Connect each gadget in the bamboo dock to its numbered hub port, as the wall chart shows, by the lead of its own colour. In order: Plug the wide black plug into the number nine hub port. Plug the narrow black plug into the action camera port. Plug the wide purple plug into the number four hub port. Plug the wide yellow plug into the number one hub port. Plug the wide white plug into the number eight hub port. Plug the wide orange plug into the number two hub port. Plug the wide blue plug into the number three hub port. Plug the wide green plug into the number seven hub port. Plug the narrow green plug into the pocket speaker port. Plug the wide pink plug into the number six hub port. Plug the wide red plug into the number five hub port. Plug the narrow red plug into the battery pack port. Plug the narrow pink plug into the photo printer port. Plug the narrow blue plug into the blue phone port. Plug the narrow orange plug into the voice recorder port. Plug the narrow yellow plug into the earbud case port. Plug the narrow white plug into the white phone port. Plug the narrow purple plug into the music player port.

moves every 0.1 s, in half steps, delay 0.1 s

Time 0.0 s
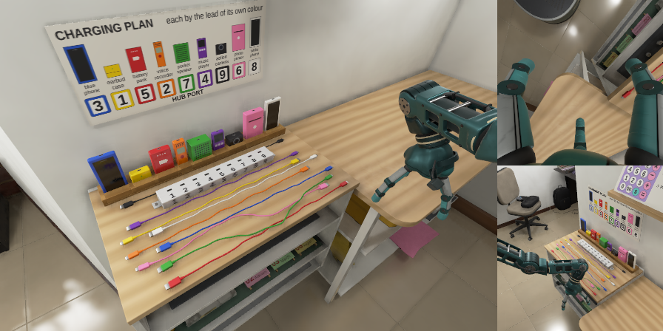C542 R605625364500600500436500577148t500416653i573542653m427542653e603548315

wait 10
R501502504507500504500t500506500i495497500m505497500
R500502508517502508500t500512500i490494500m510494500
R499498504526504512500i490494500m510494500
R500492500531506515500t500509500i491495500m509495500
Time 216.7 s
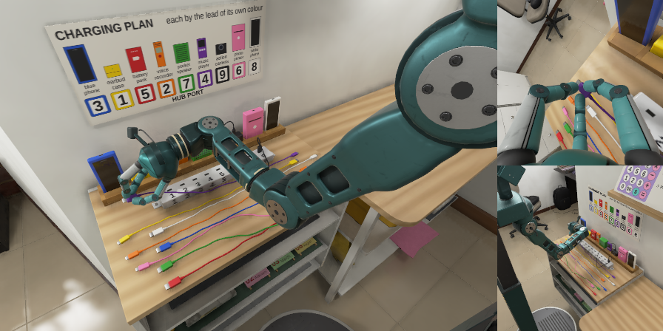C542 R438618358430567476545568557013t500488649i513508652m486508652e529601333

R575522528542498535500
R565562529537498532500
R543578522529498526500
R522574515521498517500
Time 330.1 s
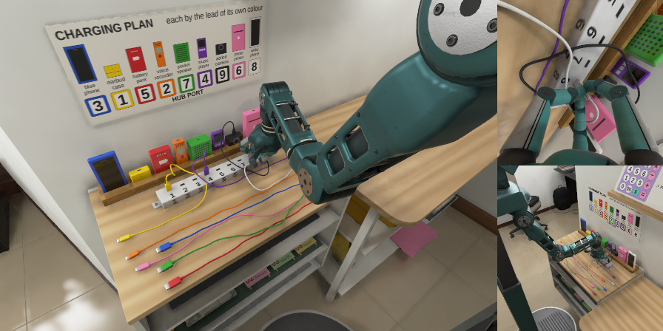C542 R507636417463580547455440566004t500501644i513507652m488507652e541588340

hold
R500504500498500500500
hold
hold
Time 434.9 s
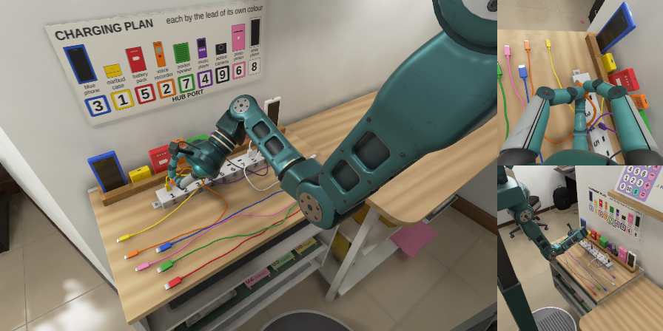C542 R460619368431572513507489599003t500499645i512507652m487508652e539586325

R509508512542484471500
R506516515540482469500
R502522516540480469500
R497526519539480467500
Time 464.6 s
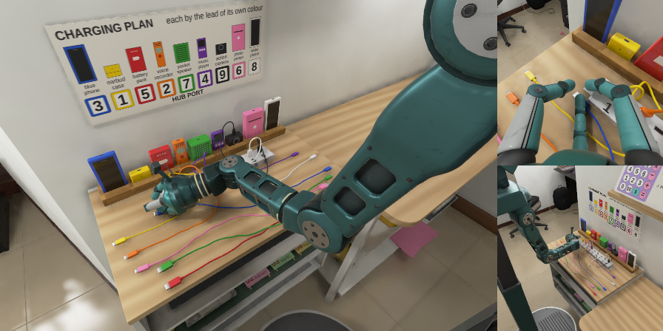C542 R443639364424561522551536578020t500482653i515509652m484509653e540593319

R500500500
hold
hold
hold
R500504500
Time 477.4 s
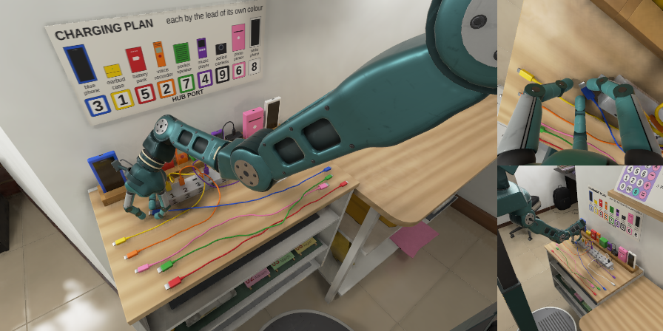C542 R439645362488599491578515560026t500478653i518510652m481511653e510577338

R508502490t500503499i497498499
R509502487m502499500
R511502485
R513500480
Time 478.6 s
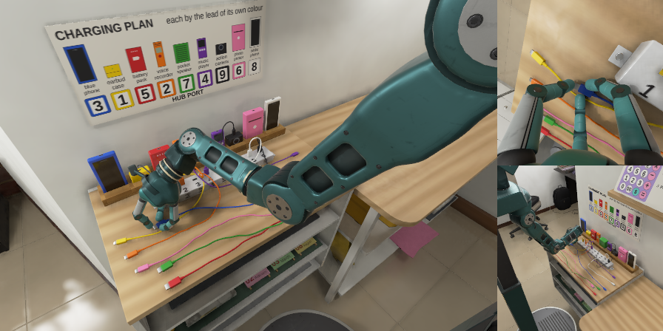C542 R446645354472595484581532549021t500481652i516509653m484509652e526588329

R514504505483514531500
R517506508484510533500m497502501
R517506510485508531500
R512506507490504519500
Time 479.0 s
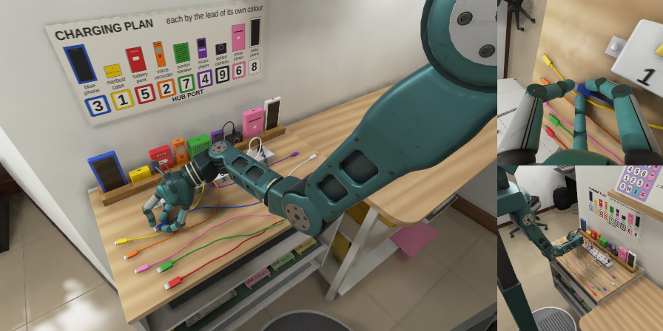C542 R448644354449582476574557536021t500481652i517510653m485509652e534591326

R505504505
Rm495503502
hold
R500504502
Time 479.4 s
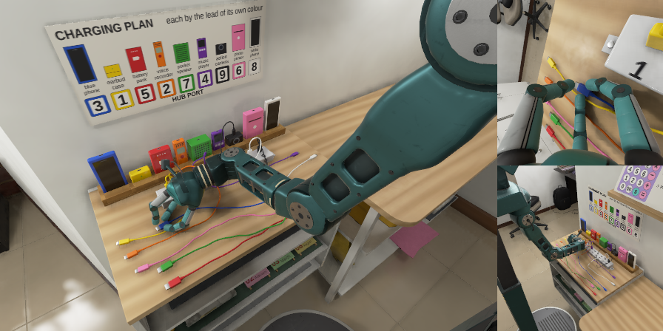C542 R450644354441576473570564532021t500481652i517510652m485509652e535592327

hold
Rt500497500i503502500m492505502
R500504502501498498500t500496500i505503500m490506502
R500504500503496495500m489506502
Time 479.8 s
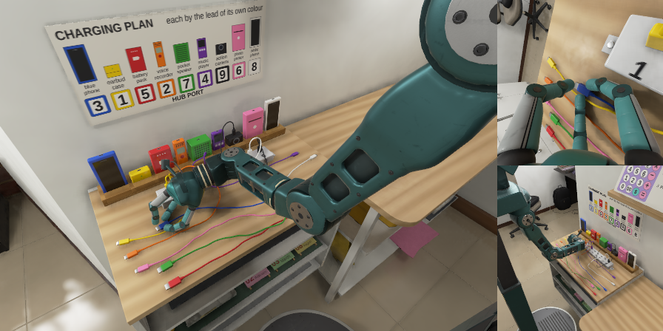C542 R450644354442577473570564532024t500479652i518511652m484509652e535591327

R501504498503494495500t500498500i504502501m489506503
R503504495503492495500i504502501m489506503
R503504495503492495500m489506503
R501504496503494495500
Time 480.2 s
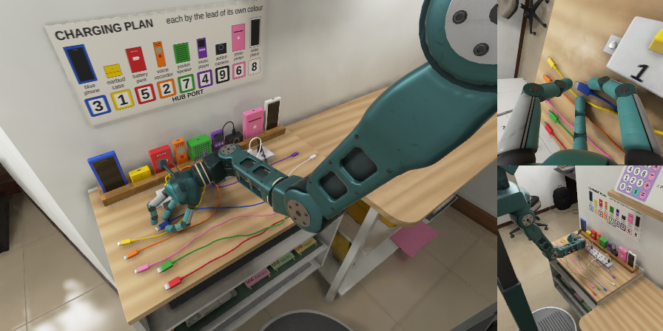C542 R450644354445579472570562536030t500477652i521512652m481511652e534591328

R501500496501494496500
R501496496501496496500i501501501m491505503
R500496498501498496500i499499500
Ri498499500
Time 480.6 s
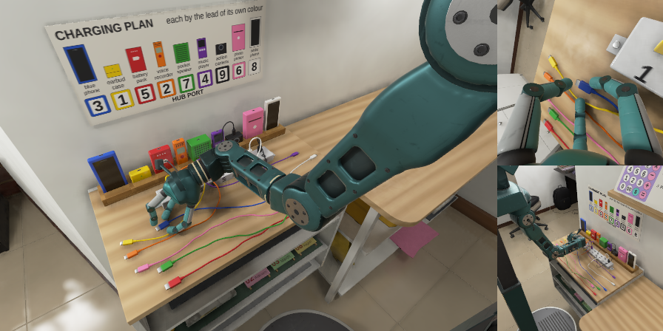C542 R450643353448581471571559539035t500477652i523513653m476514653e534591328

Rm497502501
Rm498501501
Rt500503500i497498500m502499500
R499500502502496500500t500504500i496498500m506497499
R497502505501492498500t500503500m507496499
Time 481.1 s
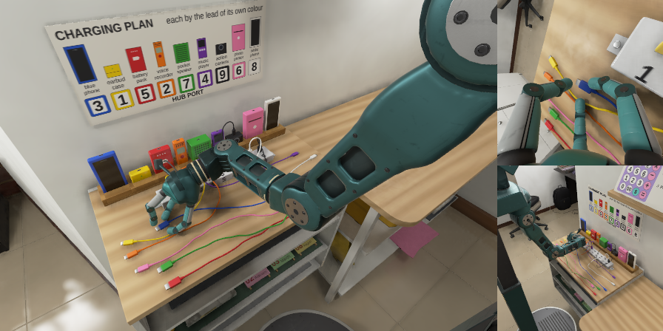C542 R450643353449581471571558540032t500478652i520512653m476514654e533590329

R497504505501494498500m507496499
R501504504t500503499i495497498m505497498
R500506502t500501500i499500500m502499500
R500506500t500499500
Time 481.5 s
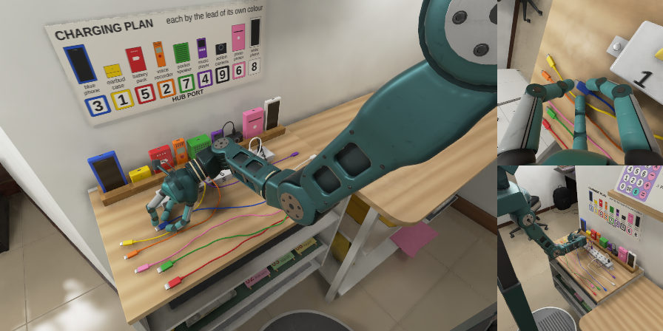C542 R450644354452582470570557543021t500481652i516509652m483510652e531590330

Rt500499501
hold
Ri502501500
hold
Rt500504499i498499500m502499500
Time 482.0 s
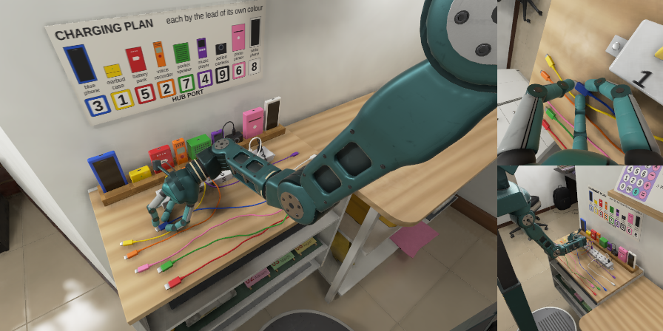C542 R450645354451582470570557543021t500481653i516509652m484509652e531589331

R500504498500498502500t500503499i498499500
R498504499499494502500t500505498i494497498m506497498
R498502499498492500500t500506497i493496496m507496496
R497502497498494500500
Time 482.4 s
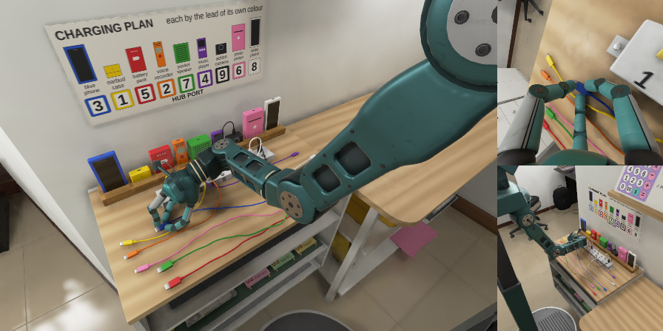C542 R450645354451581469569558544017t500484652i515508652m485508652e531589331

Ri493496497m507496497
R500500498500498502500
hold
R500500500500500500500i493496497
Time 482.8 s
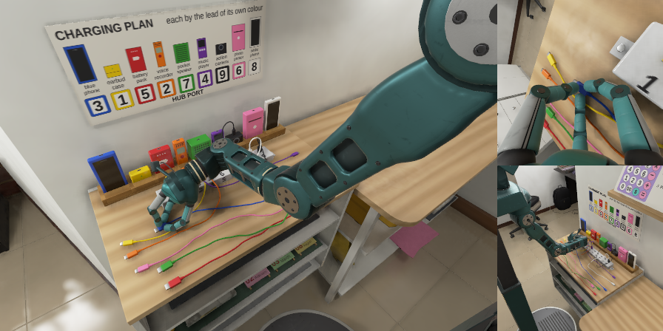C542 R449645353452581467567559546012t500489649i514508651m486508651e530588333

hold
R500502500
hold
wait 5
R502484500502500501500
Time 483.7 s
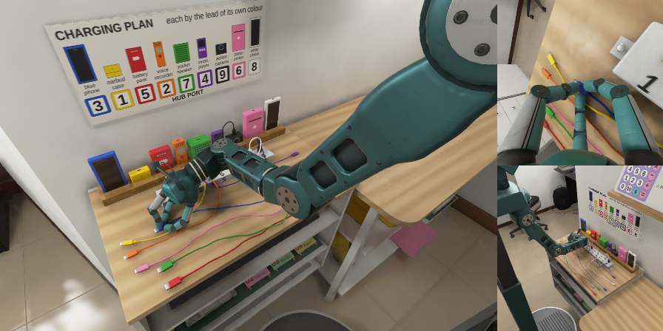C542 R450645353452581467567559546012t500489649i514508652m487508652e530588333

R504466501506500507500
R506460509515496517500
R508464516523494525500
R510470524528492536500
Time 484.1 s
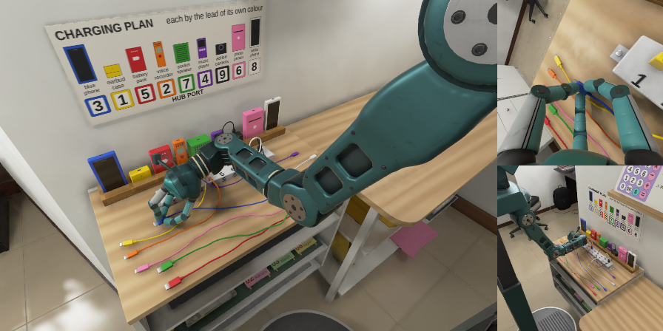C542 R450638355445579473561560552012t500489649i514508652m486508652e533590330

R514478530531490542500
R514488530534492543500
R511496526533494541500
R510504522529498534500
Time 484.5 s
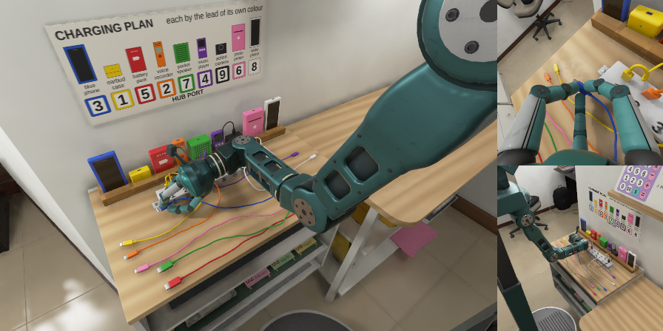C542 R453634362422561488536560572012t500489649i514508652m486508652e539592328

R507510521523500527500
R502516516515500519500
R499518513509500512500
R496516509505500505500
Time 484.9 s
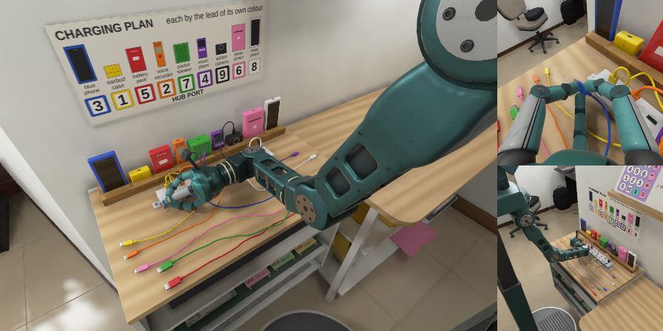C542 R454636366414550495527555579012t500489649i514508652m486508652e539592329

R496512507
R497508505
R497504503
R499502502
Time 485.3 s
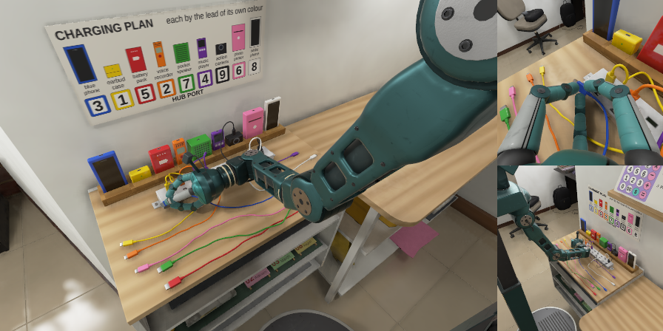C542 R453638367413549496527554580012t500489649i514508652m486508652e537590332

hold
hold
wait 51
R499498502
R499498504
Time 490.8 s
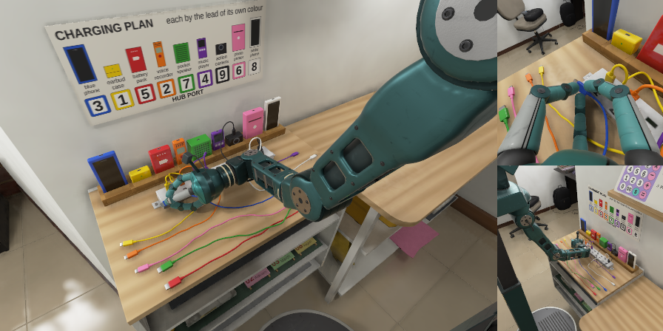C542 R453638367413549496527554580012t500489649i514508652m486508652e537590333

R499498504
R499500504
R497502503
R494504501
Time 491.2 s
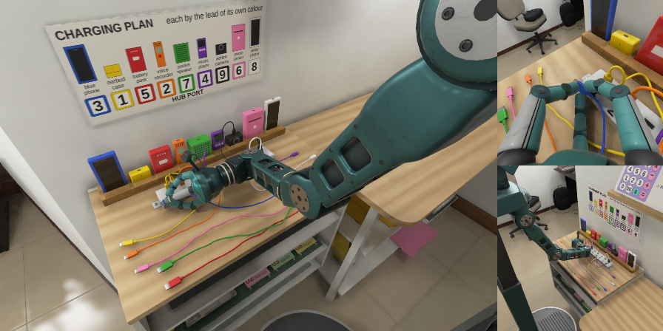C542 R452638368413549496527554580012t500489649i514508652m486508652e537590333

R494504501
R494504501
R494504501
R495506503
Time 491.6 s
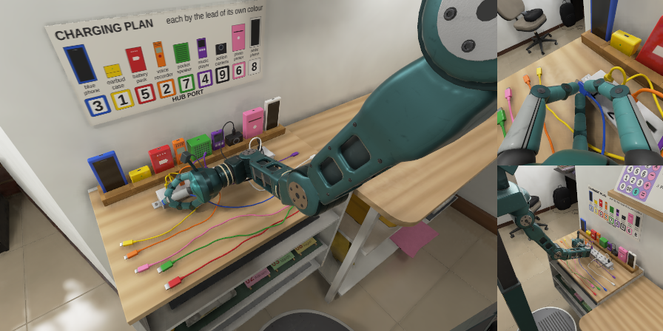C542 R451639368413549496527554580012t500489649i514508652m487508652e536589335

hold
R496504501500500500500
hold
hold
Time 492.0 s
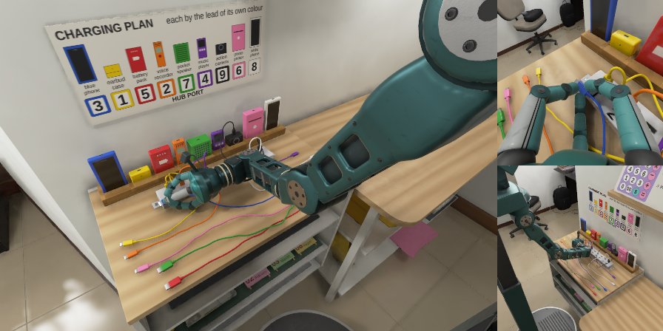C542 R451639368413549496527554580011t500489649i515508652m488507651e535589335

hold
hold
hold
hold
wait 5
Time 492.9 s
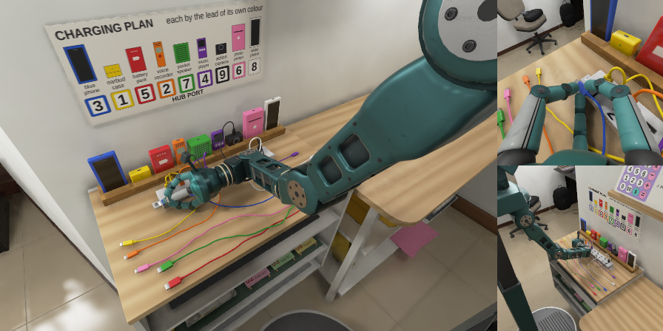C542 R451639368413549496527554580011t500489649i515508652m488507651e535589335

hold
hold
hold
Rt500501500
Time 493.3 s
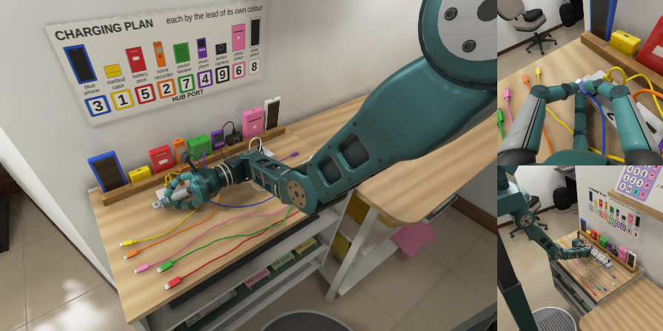C542 R451639369413549496527554580008t500489649i513508651m490506650e535589335

hold
hold
hold
R500502500t500497501i496498498m499500500
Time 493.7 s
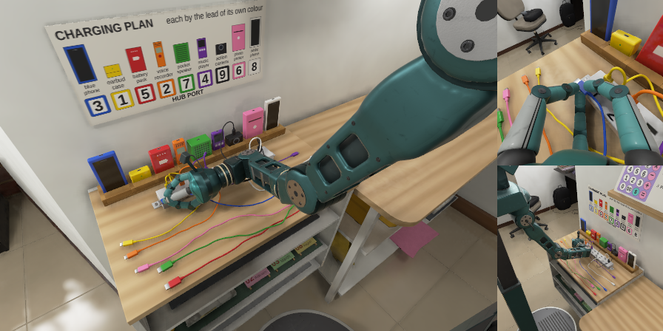C542 R451639369413549496527554580008t500490649i513508652m491505650e535589335

Rt500494503i500500499m496502502
R500502498t500492503i502501501m494504503
R498504499i502501501m493504503
R498504499i502501501m494503503
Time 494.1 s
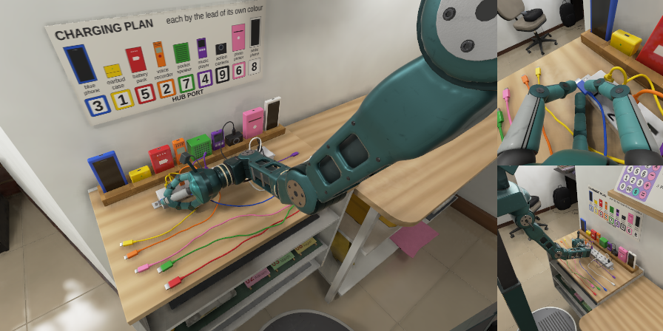C542 R451640368413549496527554580016t500484652i515508652m487507651e535589335

R498504499m498501501
Ri502501501
R496504499
hold
hold
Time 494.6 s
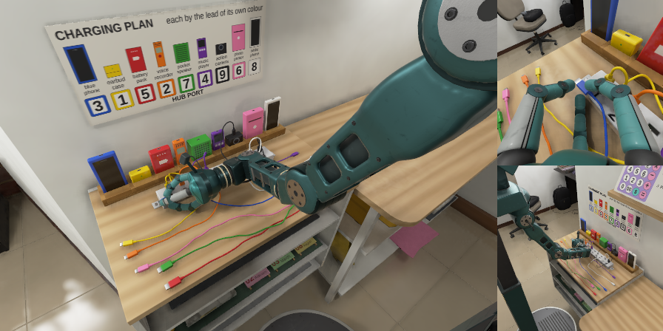C542 R451640368413549496527554580020t500482652i515509652m484509653e535589335

R498502499500500498500t500499500i503502501m499500499
R499498496501504496500
R497496495503510487500i503502501
R493496496503516481500t500499500
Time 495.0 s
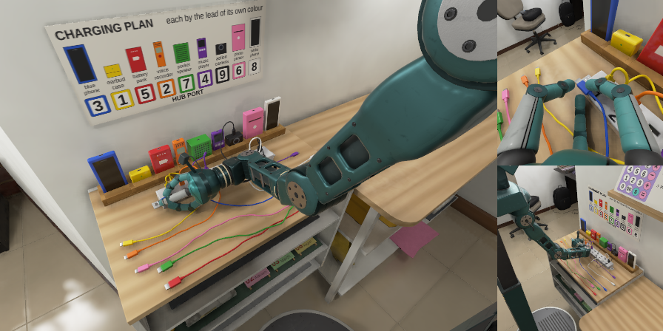C542 R450640368414551498530553580022t500481652i517510653m483510652e537591331

R491496496504518476500
R489496499504520476500
R490500501506518482500i499500500
R492504500505512486500
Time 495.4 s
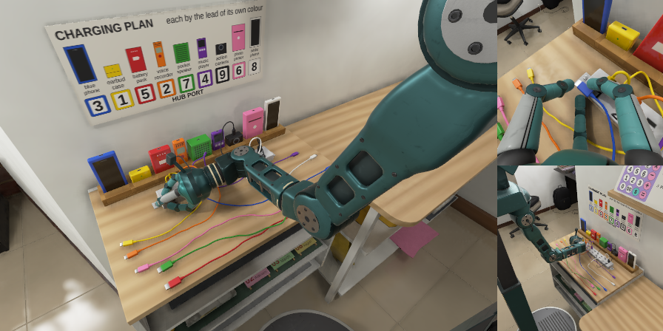C542 R449639368424564510547544576024t500480652i519511653m483510652e539593324

R496504501504506493500
hold
R500502500
hold
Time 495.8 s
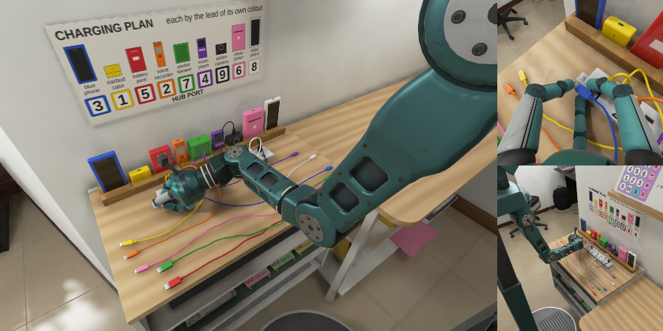C542 R448640368429568516554539575023t500480652i518510653m483510652e539593322

hold
hold
hold
R504500499498494507500t500501500i498499499
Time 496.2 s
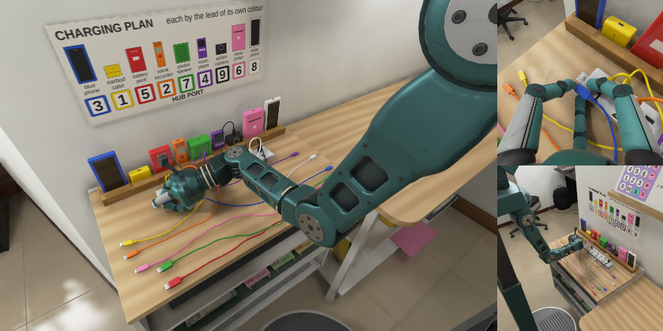C542 R448640368429568516554539575023t500480652i518510653m483510652e539593322

R506502500496488516500t500502499i496498498m502499499
R507502502494486518500t500506498i492495496m506496497
R505502503494484518500t500501500i499499500m501500500
R506502500496484517500t500503499i496498499m504498499
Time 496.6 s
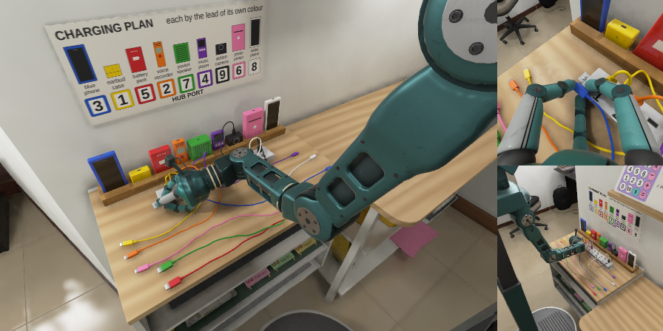C542 R449640368422562509545545577019t500482652i515509651m484509651e538593325

R506502500496486517500t500503498i494497497m506496497
R504502501496488516500t500498501i501501501m500500501
R504502501497490511500
R502500500
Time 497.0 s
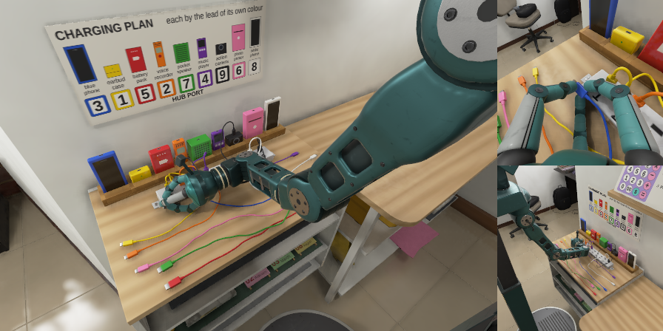C542 R450640368414551498530553579016t500485650i514508651m485509651e536590333

Ri501501501
hold
R500500500500500500500i500500499
R500500500i499500499
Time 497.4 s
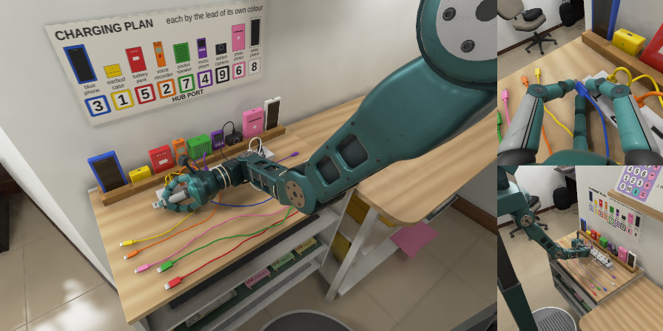C542 R450640368413549496527554580020t500482652i516509653m484509653e535589335

hold
hold
hold
R500498500495498495500
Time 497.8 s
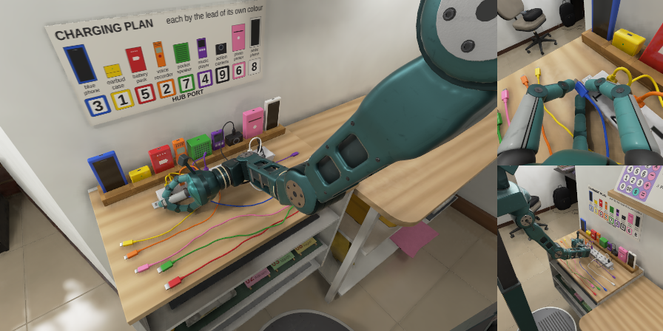C542 R450640368413549496527554580020t500482652i516509652m484509653e535589335

R498498500488496493500
R498498500485498491500
R498498500487500491500
hold
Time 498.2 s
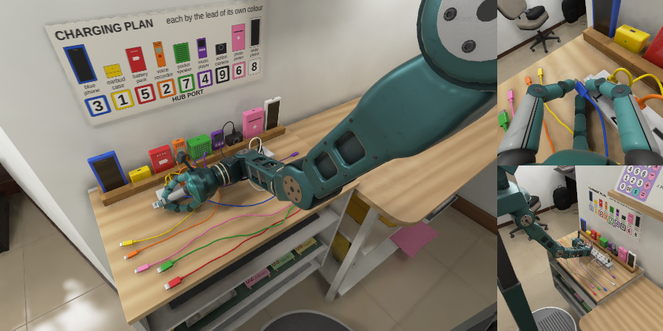C542 R450640368416553491529559575020t500482652i516509652m484509653e533588337

R500500500498500499500
hold
hold
R498500500t500503500i498499500m503498500
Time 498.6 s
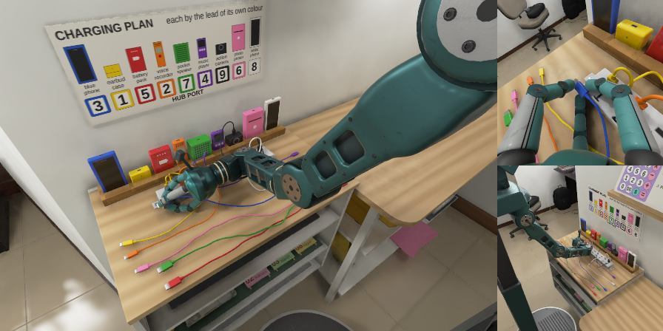C542 R450640367417554489530560574020t500482652i516509652m484509653e533587338

R498500499t500505500i496498500m505497500
Rt500505500
Rt500505500i501500500m500500499
Rt500505500
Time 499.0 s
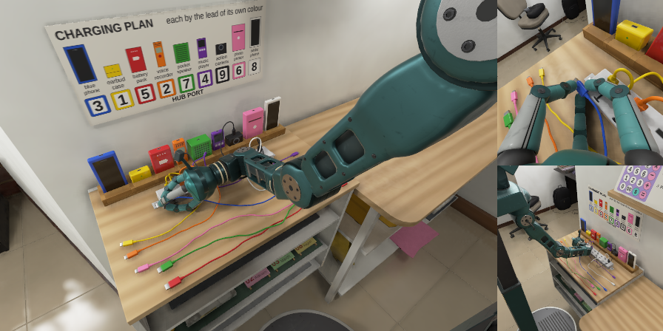C542 R449640367417554489530560574015t500486653i515509653m486508654e533587337

Rt500505500
Rt500505500
Rt500505500
Rt500503498i494497498m505497498
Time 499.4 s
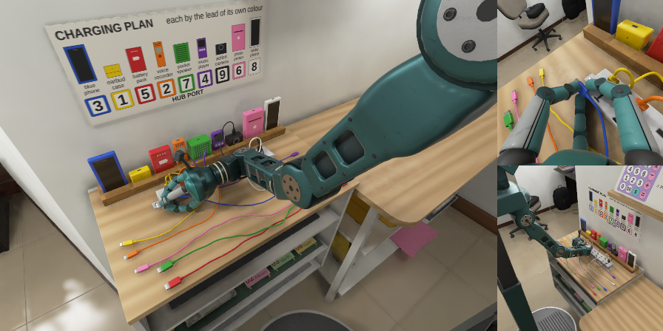C542 R449640367417554489530560574014t500491653i516509653m485509653e533587337

Rt500504496i492495496m508496496
hold
Rt500506497i491495496m509495496
Ri490494496m509494496
